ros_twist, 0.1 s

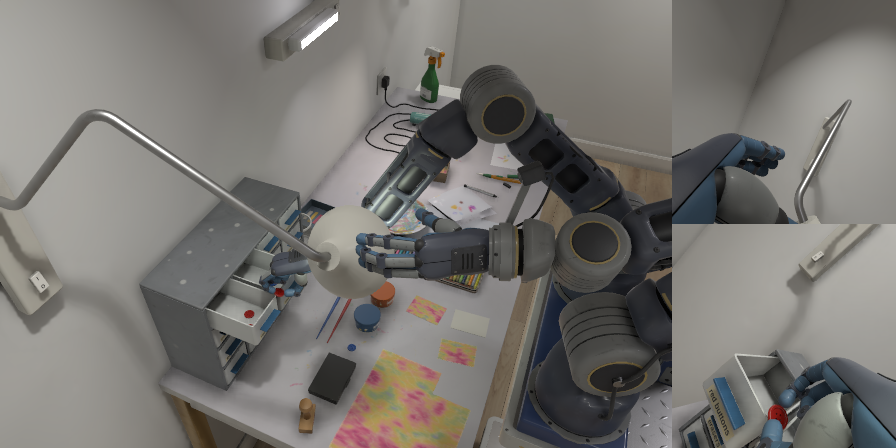R 766 157 305, 29 19 -94, 84 41 34, 9, tips 15 24 90, 15 53 92, 5 38 54, -9 36 48. L 499 266 667, 89 -38 -26, -42 -90 -12, 81, tips 13 10 103, 18 -89 104, 3 -89 105, -11 -90 102. Camera 348 726 1106, 33 -67 -67, -90 -43 -2

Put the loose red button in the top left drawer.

right_twist: {linear: {x: 0.176, y: 0.104, z: 0.030}, angular: {x: -0.02, y: 0.06, z: 0.03}}
right_gripper: {position: 0.000}
right_thumb: {thumb_x: 0.000, thumb_y: 0.000, thumb_z: 0.000}
right_index: {index_x: 0.000, index_y: 0.000, index_z: 0.000}
right_middle: {middle_x: 0.000, middle_y: 0.000, middle_z: 0.000}
right_ring: {ring_x: 0.000, ring_y: 0.000, ring_z: 0.000}
left_twist: {linear: {x: 0.000, y: 0.000, z: 0.000}, angular: {x: 0.00, y: 0.00, z: 0.00}}
left_gripper: {position: 0.081}
left_thumb: {thumb_x: 0.000, thumb_y: 0.000, thumb_z: 0.000}
left_index: {index_x: 0.000, index_y: 0.000, index_z: 0.000}
left_middle: {middle_x: 0.000, middle_y: 0.000, middle_z: 0.000}
left_ring: {ring_x: 0.000, ring_y: 0.000, ring_z: 0.000}
